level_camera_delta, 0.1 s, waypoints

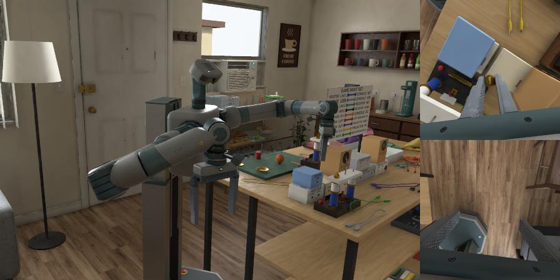R 26 478 982, 0 100 -1, -82 0 -57, 128. L 589 506 1717, -1 100 0, 16 0 99, 22. Base. Camera 712, 1 24 97, 100 -3 0

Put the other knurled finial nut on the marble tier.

R500500501501499500500 L572490417500465498490 B501500500
